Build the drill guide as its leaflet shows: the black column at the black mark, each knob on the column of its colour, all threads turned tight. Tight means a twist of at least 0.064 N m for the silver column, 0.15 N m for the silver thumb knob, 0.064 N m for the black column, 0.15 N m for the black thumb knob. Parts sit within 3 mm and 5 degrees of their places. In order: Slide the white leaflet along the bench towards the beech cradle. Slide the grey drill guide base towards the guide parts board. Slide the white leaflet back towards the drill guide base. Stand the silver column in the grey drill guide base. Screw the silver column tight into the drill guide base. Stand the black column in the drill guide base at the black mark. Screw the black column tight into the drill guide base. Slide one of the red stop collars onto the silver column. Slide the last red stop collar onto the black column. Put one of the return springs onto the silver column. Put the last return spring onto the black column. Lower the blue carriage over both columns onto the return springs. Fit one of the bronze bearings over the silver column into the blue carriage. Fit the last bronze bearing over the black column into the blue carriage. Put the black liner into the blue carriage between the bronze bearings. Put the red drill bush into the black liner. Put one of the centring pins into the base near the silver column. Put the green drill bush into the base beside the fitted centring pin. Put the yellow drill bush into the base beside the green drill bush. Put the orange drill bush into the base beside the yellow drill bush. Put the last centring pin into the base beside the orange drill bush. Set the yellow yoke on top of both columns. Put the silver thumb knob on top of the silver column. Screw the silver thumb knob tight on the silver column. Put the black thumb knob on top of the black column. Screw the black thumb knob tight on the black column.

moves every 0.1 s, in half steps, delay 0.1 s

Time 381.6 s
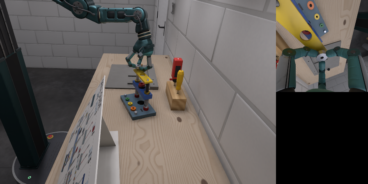C530 R503591463480596521433471568026t500478635i518510636m482511635e439525477

R500500502500620500500t500504498i494496496m507496496
R500500502498618500500i495496497m506496497
R500500502499618502500t500503498i495497497m505497497
R500500502500618502500t500502499i496497498m504497498
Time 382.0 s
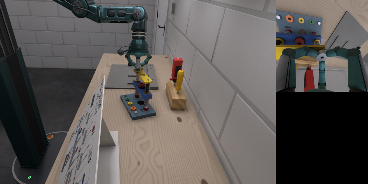C530 R504591463507596528521471593026t500478636i518510636m482511636e440524478

R500500502500618500500i496497498m504497498
R500500500500618500500i496497498m504497498
R500500500502618501500i496497498m503497498
R500500500502618501500i497497498m503497498
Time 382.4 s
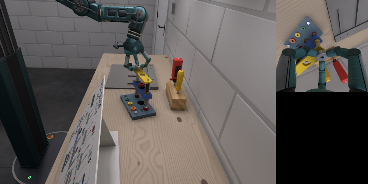C530 R504591463525596515580471552027t500477636i518511636m482511636e440523478

R500500500502618500500
R502500500502618500500
R502500500502618500500
R502500500502618500500i496497498m504497498
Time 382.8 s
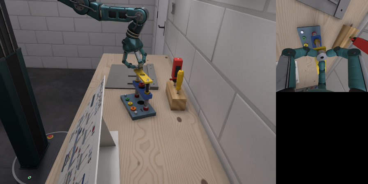C530 R504591462526596487588471462027t500477636i518511636m481511636e441520477

R500502500504620499500
R500500500503620497500i496497498m504496498
R502500500501620498500i496497498m504496498
R502502500501618498500i496497498m503496498
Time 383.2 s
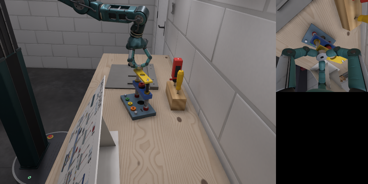C530 R504591462507595471525470408027t500477636i518511636m482511636e440522477

R500502500501618498500i497497498m503497498
R500502500501618498500i497497498m503497498
R502502500501618498500i497497498m503497498
R502502500501620498500i497497498m503497498
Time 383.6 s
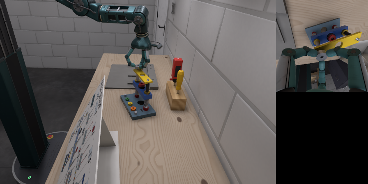C530 R503591462485595474454470416027t500477636i518511636m482511636e440523477

R500502500500620498500i497497498m503497498
R500502500500616498500i497497498m503496498
R502502500500578498500i497497498m503496498
R502502500500532498500i497497498m503496498
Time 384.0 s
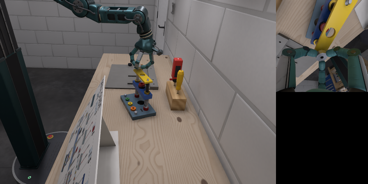C530 R503591462471595495406470483027t500477636i518511636m481511636e439524477

Ri498497498m502497498
Rt500502499i499498499m502497498
Ri499498499m502497498
Ri498497499m502497498
Rt500501499i499498499m502498499
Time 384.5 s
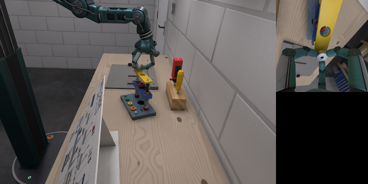C530 R503591463471596499404471496027t500478636i519511636m481511636e439525477

R500500500500496500500t500501500i500499500m500499500
R500500502500492500500t500499500i501500500m499500500
R500500502500490500500t500498500i501501500m499501500
R500500500500474500500t500497500i502501500m498501500
